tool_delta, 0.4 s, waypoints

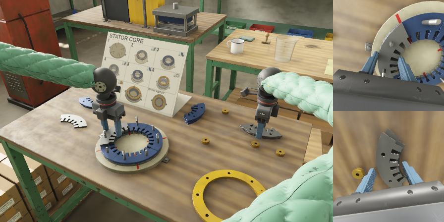R 336 654 836, 0 100 0, 44 0 90, 66. L -219 630 819, 0 100 1, 87 0 -49, 49. Base. Camera 677, -2 56 83, 100 3 0

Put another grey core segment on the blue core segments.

R500500501500500500473 L500500500500499500490 B500500500
